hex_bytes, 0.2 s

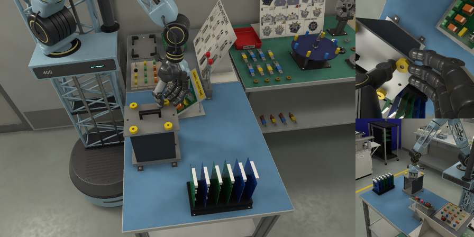R -53 701 727, -13 99 -11, 76 17 63, 21, tips 0 -48 177, 30 -2 168, 0 -4 167, -30 -2 169. Base. Camera 928, -3 75 66, 100 4 0

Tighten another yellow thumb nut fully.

800800800800800800F588008337EC8008008008007F47EC800800800800800800
